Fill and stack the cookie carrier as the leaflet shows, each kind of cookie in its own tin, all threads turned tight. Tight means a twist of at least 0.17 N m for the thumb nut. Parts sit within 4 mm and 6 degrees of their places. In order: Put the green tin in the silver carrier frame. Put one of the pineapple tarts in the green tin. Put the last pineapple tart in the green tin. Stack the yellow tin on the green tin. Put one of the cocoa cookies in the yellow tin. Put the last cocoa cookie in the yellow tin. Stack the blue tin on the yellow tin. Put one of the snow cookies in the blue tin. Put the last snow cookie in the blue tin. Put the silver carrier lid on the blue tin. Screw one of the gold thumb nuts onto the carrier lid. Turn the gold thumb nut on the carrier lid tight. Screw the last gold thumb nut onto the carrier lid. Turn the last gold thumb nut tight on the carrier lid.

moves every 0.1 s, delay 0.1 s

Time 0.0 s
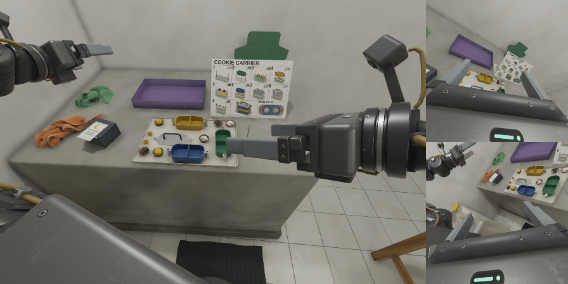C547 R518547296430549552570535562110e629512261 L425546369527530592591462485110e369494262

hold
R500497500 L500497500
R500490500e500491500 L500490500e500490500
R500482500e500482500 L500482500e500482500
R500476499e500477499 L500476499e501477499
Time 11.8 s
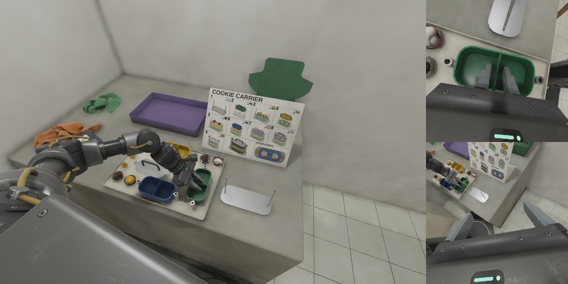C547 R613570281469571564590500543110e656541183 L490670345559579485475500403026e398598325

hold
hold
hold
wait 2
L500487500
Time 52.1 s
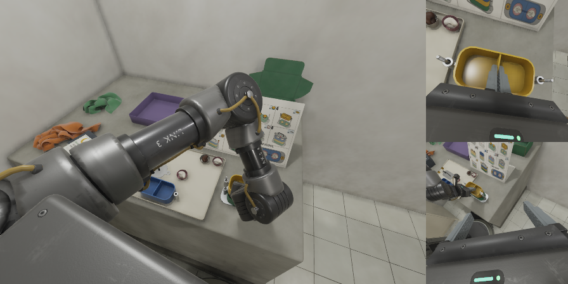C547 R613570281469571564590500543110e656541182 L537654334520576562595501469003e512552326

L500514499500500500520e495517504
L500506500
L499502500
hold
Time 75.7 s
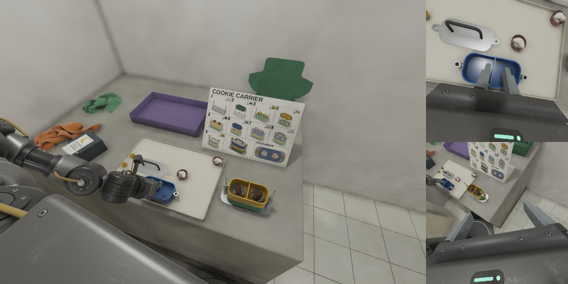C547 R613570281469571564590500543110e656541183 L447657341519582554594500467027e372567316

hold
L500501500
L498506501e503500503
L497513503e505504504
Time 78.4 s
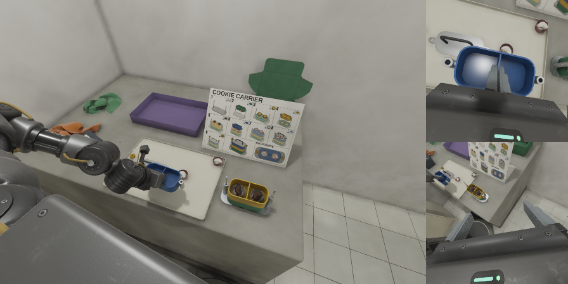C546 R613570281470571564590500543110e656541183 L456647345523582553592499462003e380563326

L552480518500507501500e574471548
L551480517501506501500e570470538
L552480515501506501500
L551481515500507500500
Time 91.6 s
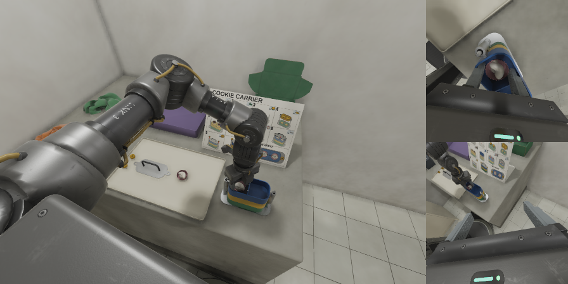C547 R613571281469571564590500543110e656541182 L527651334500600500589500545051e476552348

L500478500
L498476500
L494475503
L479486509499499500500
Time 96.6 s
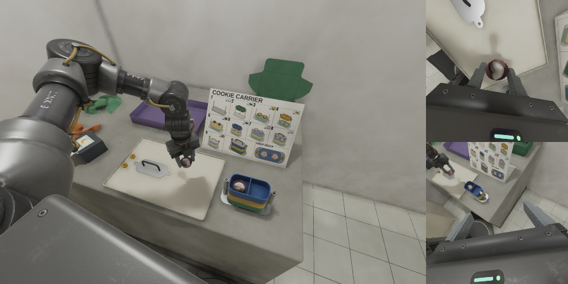C547 R613571281469571564590500543110e656541182 L478643356500600500586500551047e423545350

L547489481500502500500e547492505
L548490480
L547490480499501500500
L547490481499501500500
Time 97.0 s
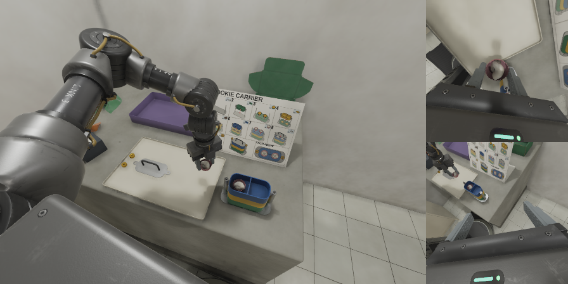C547 R613570281469571564590500543110e656541182 L498637347500600500587500549047e442540353

L547491480500502500500
L547490481
L547490481500501500500e547493491
L548490480500501499500e547492488
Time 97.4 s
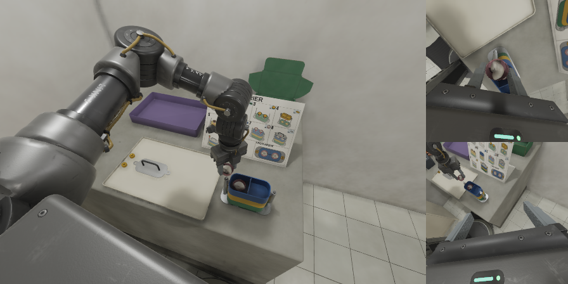C547 R613570281469571564590500543110e656541182 L518633339500600500588500548047e461539351

L548491480500502499500
L546492481
L545495482500501500500
L532510487500501500500
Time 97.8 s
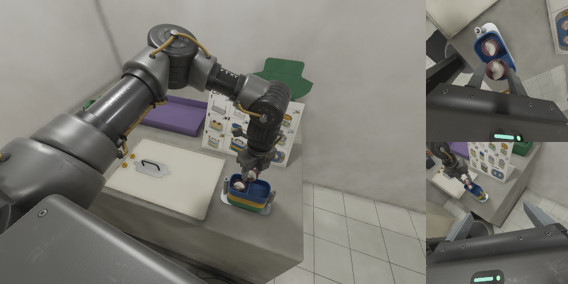C547 R613570281469571564590500543110e656541183 L538630332500600500589500546047e481537346

L518524492
L507528497
L501522500
L499512501
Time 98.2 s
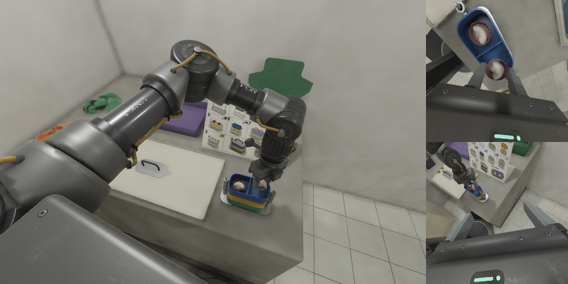C547 R613570281469571564590500543110e656541182 L545638328500600500589500545047e491543342

hold
hold
hold
hold
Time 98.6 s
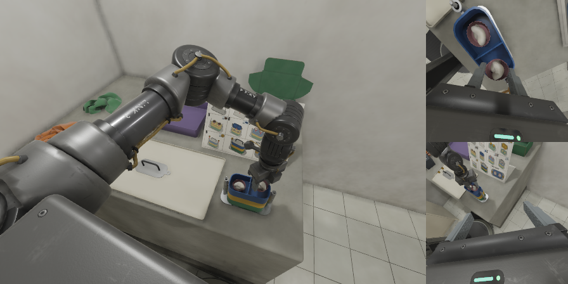C547 R613570281469571564590500543110e656541183 L545640329500600500589500545047e491546342

L499507500
L499514500
L499518500
L500517500
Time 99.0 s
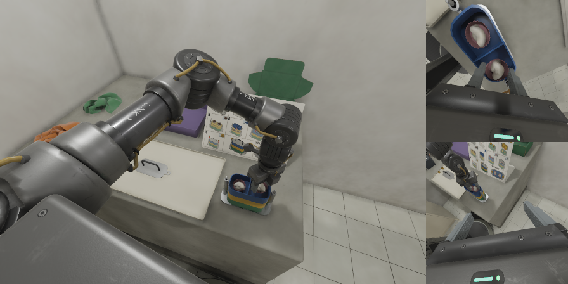C547 R613570281469571564590500543110e656541182 L545644328500600500589500545047e492548342

L500517500
L500516500500500500504
L500510500
hold
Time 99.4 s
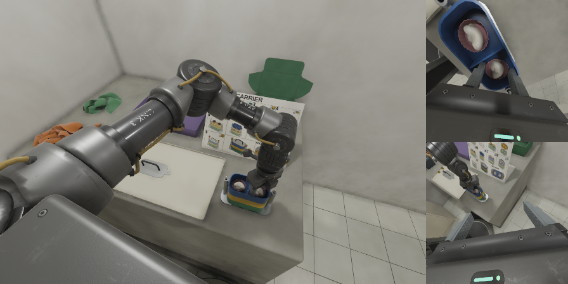C547 R613570281469571564590500543110e656541182 L545651329500600500589500545051e492553341

L500500500
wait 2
L500491500
L500483500e500484501
L500479500
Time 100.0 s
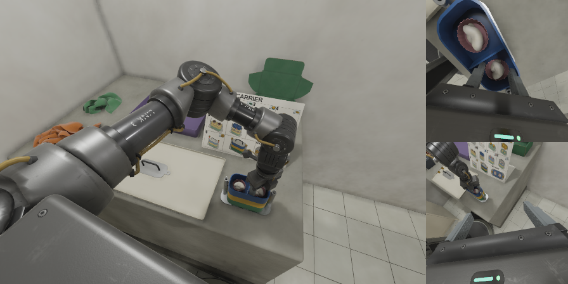C547 R613570281469571564590500543110e656541182 L545650329500600500589500545051e492553341

L499478499
L499474500
L497470501500502500500
L484473505502510500500
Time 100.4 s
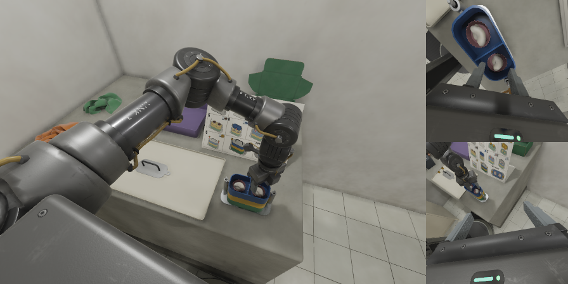C547 R613571281469571564590500543110e656541182 L545641329500600500589500545051e491546342

L469479510505518500497
L456491514507525500500
L450502516507529501500
L447508517507532501497e457492513
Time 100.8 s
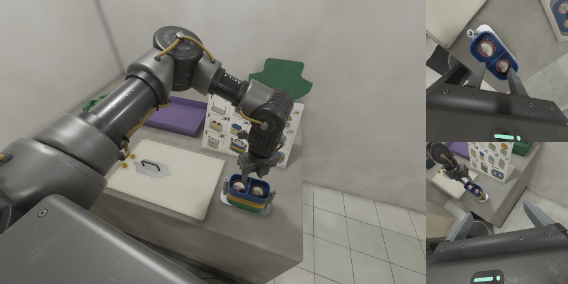C547 R613571281469571564590500543110e656541182 L534633332501600506597497524048e481537346

L449508517508532501500e455495512
L448508516508531501497e451500511
L448508516508531501500e447503509
L449508516508530502497e446504506
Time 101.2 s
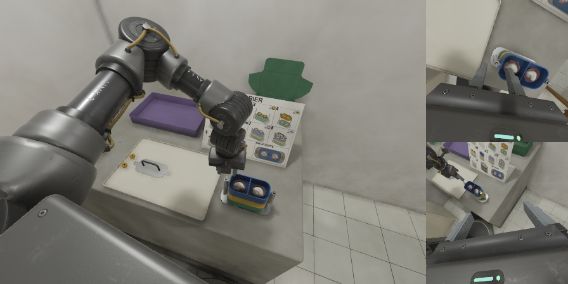C547 R613570281469571564590500543110e656541182 L512636339505599516597498478042e462536351

L448508516508530502500e439508503
L448508516509530503497e437509499
L448508516510530504500e429518494
L449508516510530504497e422524487
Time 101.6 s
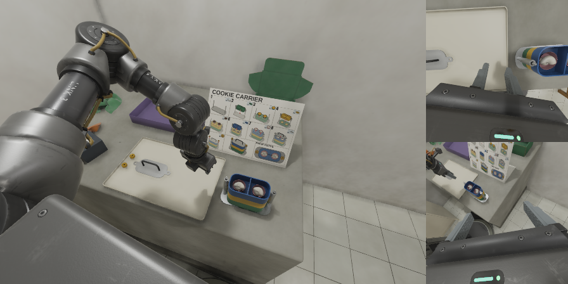C547 R613570281469571564590500543110e656541182 L491639346511596524579506439036e437538352

L449508516510529505500
L448508516511529506497
L449507515511528506500
L449507516512528506497
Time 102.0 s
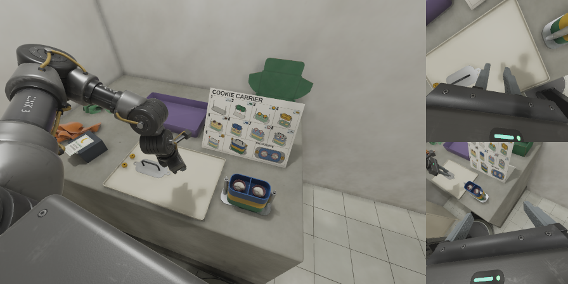C547 R613570281469571564590500543110e656541182 L470642352517593532546522414030e405547344

L449507516513528506500
L450507516513528507500
L449508516513529507500
L450509516513528507500
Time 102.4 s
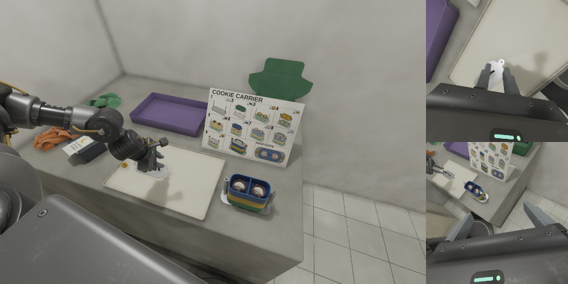C547 R613570281469571564590500543110e656541182 L448645359523589540508540408027e377553323

L453511514512526506500
L469519509508518504500
L487525504504508502500
L498519502
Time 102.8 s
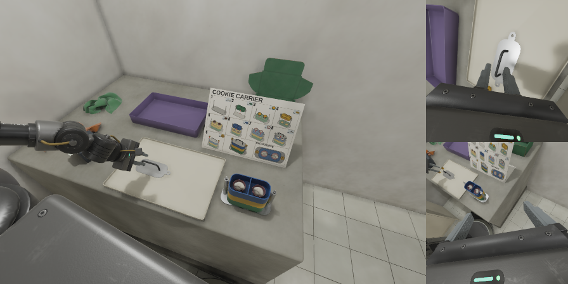C547 R613570281469571564590500543110e656541183 L430651365530584545474552419027e365555307

hold
hold
hold
hold
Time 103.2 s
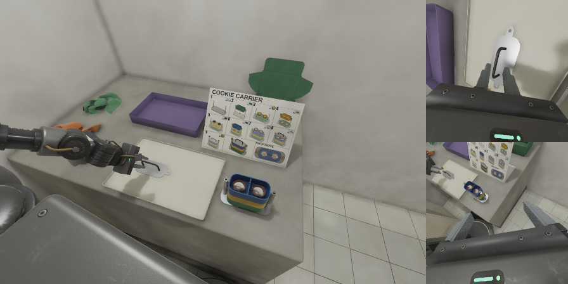C547 R613570281469571564590500543110e656541182 L429656365530584545472553420027e366556309

L500500500500501500500
L501501501
L501505505500499500500
L501511508
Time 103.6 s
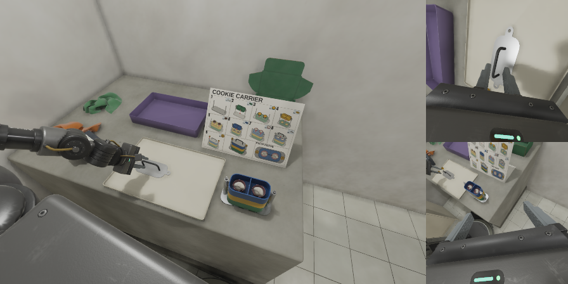C547 R613570281469571564590500543110e656541182 L429656365531584545471553420027e366556309

L502515511
L504517512
L505518511500499500500
L506517509
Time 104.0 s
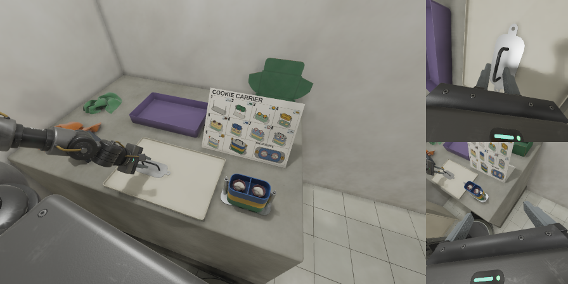C547 R613570281469571564590500543110e656541182 L430661369530584545472553420027e370558315

L504510505
hold
hold
L499500499500500500473
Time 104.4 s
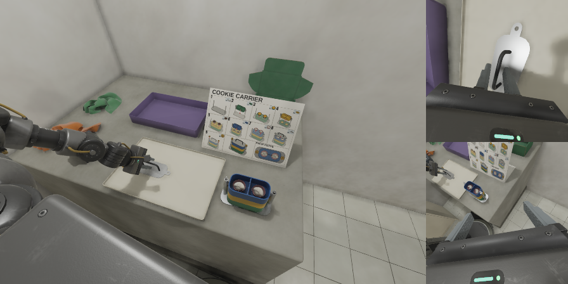C547 R613570281469571564590500543110e656541182 L432666372530584545473553420027e373561319

hold
hold
hold
hold
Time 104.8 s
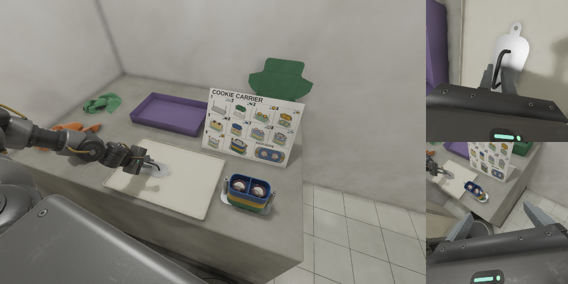C547 R613570281469571564590500543110e656541182 L432666372530584545473553420011e374561319

L500500500
hold
hold
L500486500
L501471500
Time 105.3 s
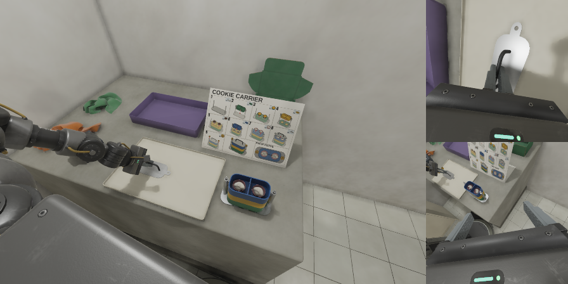C547 R613570281469571564590500543110e656541182 L432666372530584545473553420007e374561319

L503457499
L509450498
L523455495
L538466492
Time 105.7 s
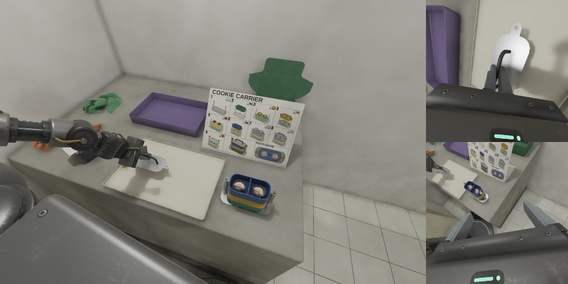C547 R613570281469571564590500543110e656541182 L433650371530584545473553420007e368556312

L549478490
L554486490
L555490489
L555490487
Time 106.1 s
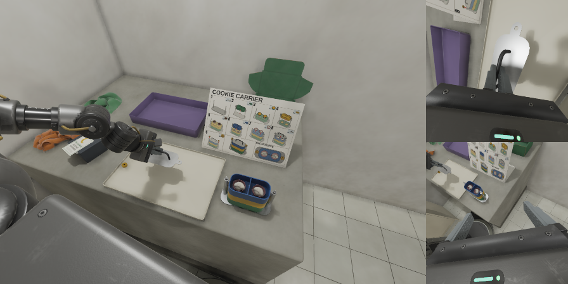C547 R613570281469571564590500543110e656541182 L451640367530584545473553420007e375554321

L554489487
L554489487e556491542
L554490488e564487540
L554490488
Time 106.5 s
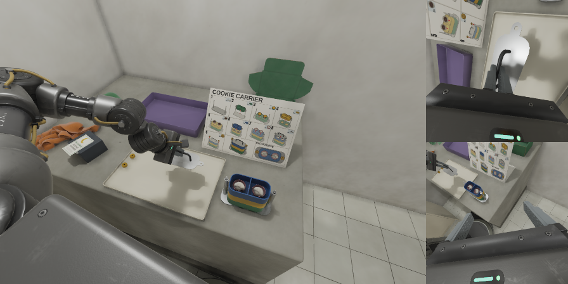C547 R613570281470571564590500543110e656541182 L474636362530584545473553420007e395553338

L554490488
L555489488
L554489487500499500500
L553489487e576483509
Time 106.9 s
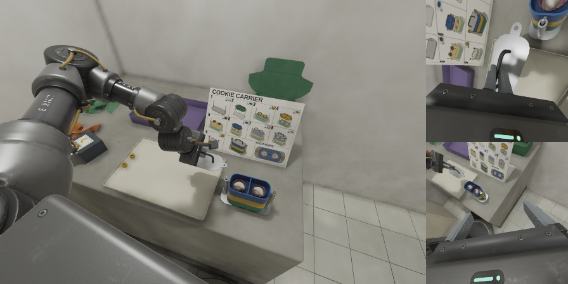C547 R613570281470571564590500543110e656541182 L497631357530584545473553420007e425547351

L554489487e572482502
L554490488
L554490488
L551491488
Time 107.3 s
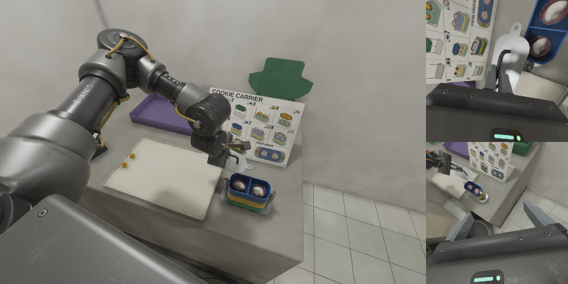C547 R613570281469571564590500543110e656541183 L519627352529584545473553419007e454540352

L540499490
L525507494
L511507497
hold
